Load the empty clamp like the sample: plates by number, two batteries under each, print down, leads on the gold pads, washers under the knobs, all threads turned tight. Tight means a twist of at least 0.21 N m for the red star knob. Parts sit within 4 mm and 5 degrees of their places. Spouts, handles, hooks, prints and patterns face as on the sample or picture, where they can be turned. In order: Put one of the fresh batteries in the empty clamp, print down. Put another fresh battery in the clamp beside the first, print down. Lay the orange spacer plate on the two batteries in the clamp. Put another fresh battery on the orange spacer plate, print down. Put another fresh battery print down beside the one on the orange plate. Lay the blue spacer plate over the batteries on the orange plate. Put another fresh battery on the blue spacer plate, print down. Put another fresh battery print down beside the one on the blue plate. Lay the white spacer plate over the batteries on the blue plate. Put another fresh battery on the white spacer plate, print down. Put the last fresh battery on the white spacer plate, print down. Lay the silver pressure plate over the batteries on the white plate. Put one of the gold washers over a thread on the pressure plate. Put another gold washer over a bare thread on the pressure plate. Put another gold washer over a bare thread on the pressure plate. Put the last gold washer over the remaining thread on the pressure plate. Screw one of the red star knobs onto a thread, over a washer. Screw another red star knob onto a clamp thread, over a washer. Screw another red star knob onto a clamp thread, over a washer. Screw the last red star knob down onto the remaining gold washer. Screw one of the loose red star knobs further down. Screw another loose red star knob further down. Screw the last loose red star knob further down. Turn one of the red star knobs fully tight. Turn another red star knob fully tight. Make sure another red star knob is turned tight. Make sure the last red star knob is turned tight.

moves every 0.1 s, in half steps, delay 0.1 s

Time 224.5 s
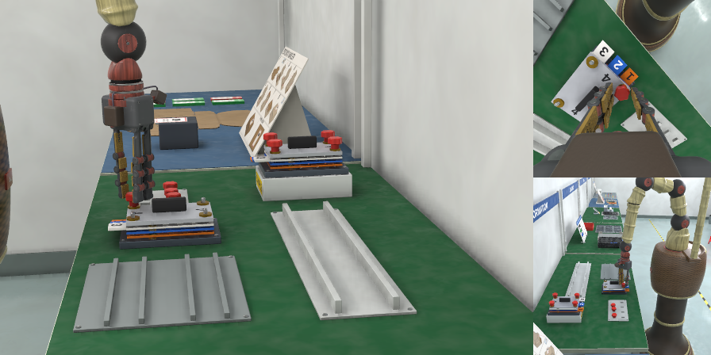C512 R437590666500600500414500551037e412420655

R500496498500384500500
R498496498500384500500
R498496498502384500500
R496498498500384500500
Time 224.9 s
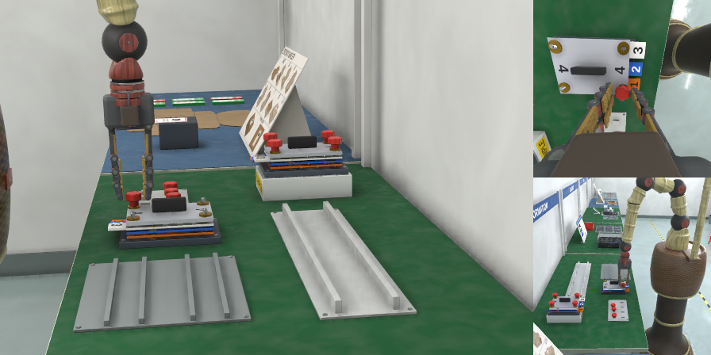C512 R438590666500600500404500471037e411421655

R498498498500384500500
R498498498500384500500
R500496498500384500500
R498496498500384500500
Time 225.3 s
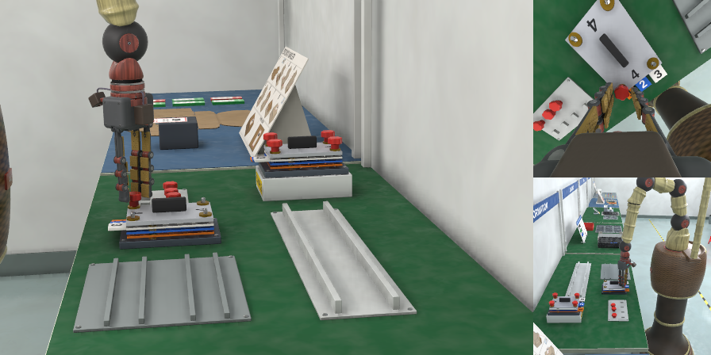C512 R437590666499600500456500410037e411421655

R498496498500384500500
R498498498500384500500
R498498498500384500500
R498498498500384500500
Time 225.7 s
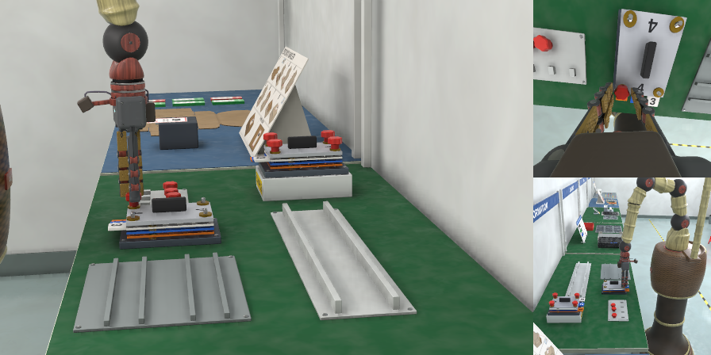C512 R437590666499600499536500407037e410421655

R498496498500384500500
R498496498500384500500
R498496498500384500500
R498498498500384500500
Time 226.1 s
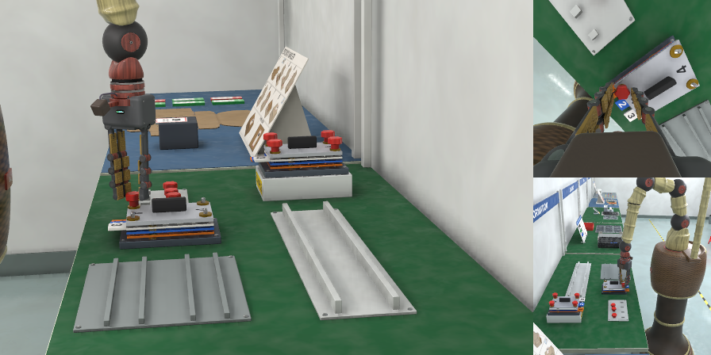C512 R437590666499600499593500463037e411421655

R500498498500384500500
R498498498500384500500
R498496498502384500500
R498496498502384500500
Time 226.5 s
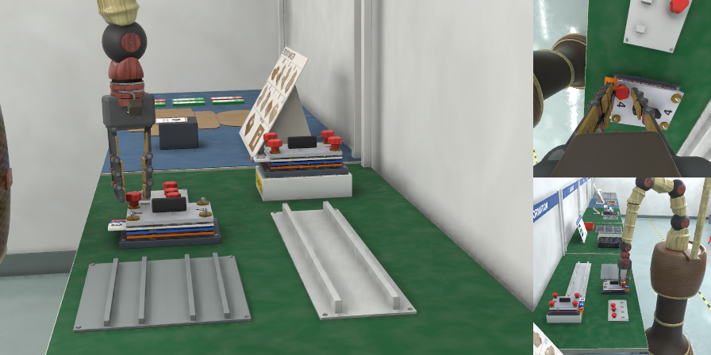C512 R438590666500600499590500544037e412420656

R498496498500384498500
R498496498500384498500
R498496498500384500500
R500498498500392500482
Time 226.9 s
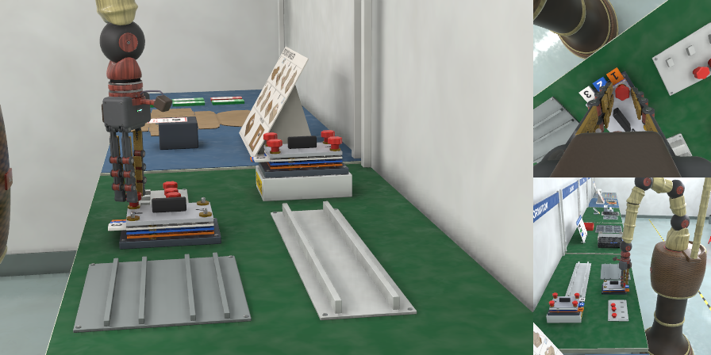C512 R437590666501600500529500596037e413420657

R498498498500432500500
hold
hold
hold
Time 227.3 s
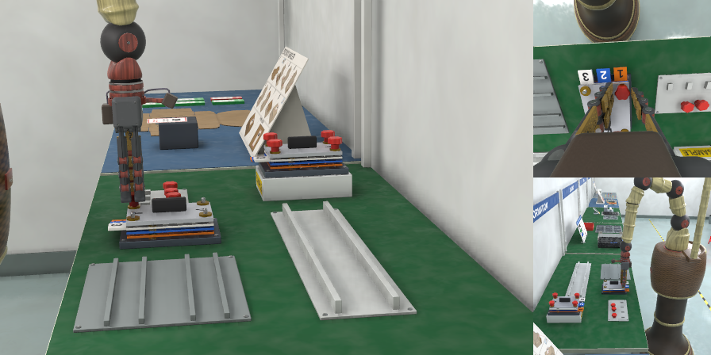C512 R437590666501600500489500599035e414420657

hold
hold
hold
hold
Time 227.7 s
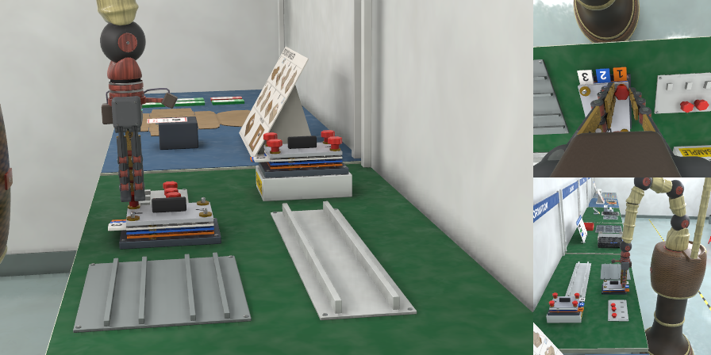C512 R437590666501600500489500599029e414420657

R498498496500548500500
R498498496500594500500
R498498496500616500500
R498498496500616500500
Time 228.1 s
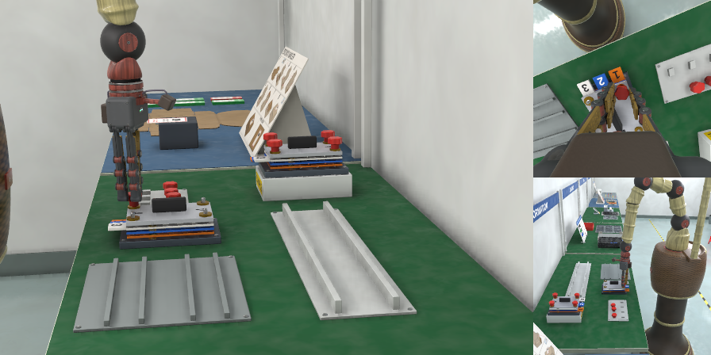C512 R437590666501600500530500595029e414420657

R498498496500618500500
R498498496500618500500
R498498496500618500500
R498498496500618500500
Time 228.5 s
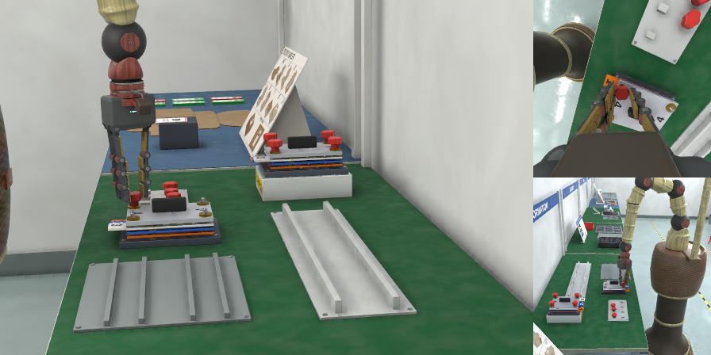C512 R438590666500600499590500543029e413420656

R496498496500618500500
R496498496500620500500
R496498496500620500500
R496496496500618500500
